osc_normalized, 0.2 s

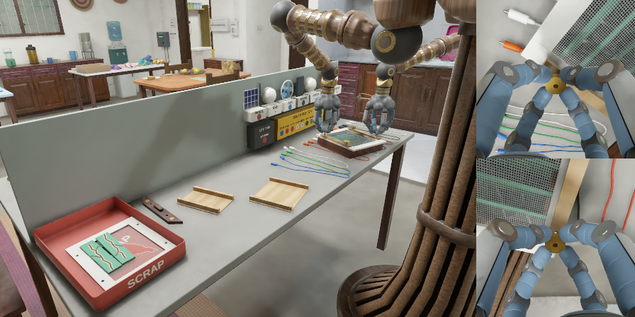R 499 -195 893, 0 0 -100, -43 -90 0, 22, tips 0 -20 178, 20 0 178, 0 21 178, -21 0 178. L 633 8 893, -1 0 -100, -4 -100 0, 21, tips 0 21 178, 21 0 178, 0 -20 178, -20 1 178. Base. Camera -589 1009 1397, 85 -36 -39, -40 -91 -3

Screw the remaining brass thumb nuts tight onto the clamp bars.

[0.000, 0.005, -0.034, 0.000, 0.000, 0.000, 0.93, 0.000, 0.000, 0.000, 0.007, 0.007, 0.000, -0.001, -0.010, -0.004, 0.000, 0.000, 0.000, -0.003, 0.003, -0.033, 0.000, 0.000, 0.000, 0.93, 0.000, 0.000, 0.000, 0.000, 0.000, 0.000, 0.000, 0.000, 0.000, 0.000, 0.000, 0.000, 0.000, 0.000, 0.000]
